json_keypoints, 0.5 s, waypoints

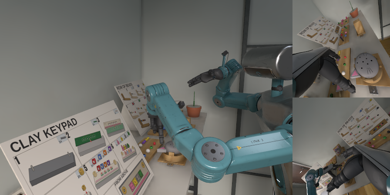R 478 -126 313, 30 95 -12, 86 -32 -39, 96, tips 15 -12 123, 21 106 124, 4 106 125. L 633 94 98, -7 -5 -100, -46 89 -1, 69, tips 15 10 124, 15 -105 124, 6 -43 74. Camera 451 915 408, 27 -95 -18, -96 -27 0
{"right": {"points": [441.7, -240.0, 326.3, 427.7, -107.8, 334.9, 528.0, -145.1, 290.1], "thumb": [15.0, -12.0, 123.1], "index": [21.2, 105.6, 124.3], "middle": [4.0, 106.3, 125.3]}, "left": {"points": [641.8, 100.0, 217.8, 612.8, 134.1, 97.8, 653.7, 54.6, 98.7], "thumb": [15.3, 10.3, 123.6], "index": [15.3, -104.9, 123.9], "middle": [6.1, -43.2, 73.9]}}

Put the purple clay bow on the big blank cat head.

{"right": {"points": [441.6, -240.0, 326.3, 427.6, -107.7, 334.8, 527.9, -145.1, 290.2]}, "left": {"points": [646.2, 84.4, 212.6, 624.3, 114.9, 93.2, 661.9, 54.5, 92.1], "thumb": [15.4, -4.1, 123.4], "index": [15.4, -93.7, 125.0], "middle": [6.1, -43.2, 74.0]}}
